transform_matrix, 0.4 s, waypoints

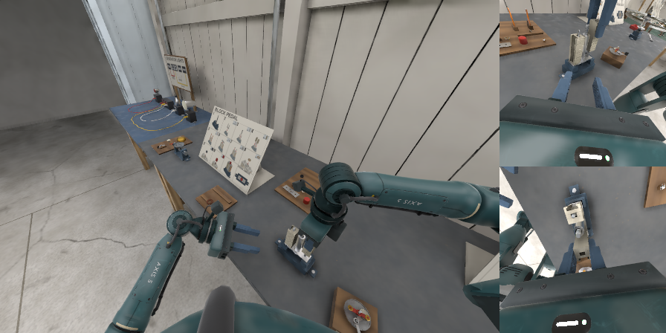R 317 -206 129, 1 1 -100, 57 -82 0, 23. L 359 -62 94, -17 -93 -34, -98 19 -2, 40. Base. Camera 115 -12 548, 79 -11 -60, -14 -99 0
right matrix: 0.819 0.574 0.005 0.317 0.574 -0.819 0.006 -0.206 0.008 -0.001 -1.000 0.129; gripper: 0.023
left matrix: -0.088 -0.981 -0.174 0.359 -0.327 0.193 -0.925 -0.062 0.941 -0.025 -0.338 0.094; gripper: 0.040
base: 0.000 0.000 0.000

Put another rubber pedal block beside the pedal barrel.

right matrix: 0.818 0.574 0.006 0.317 0.574 -0.819 0.005 -0.207 0.008 -0.001 -1.000 0.102; gripper: 0.000
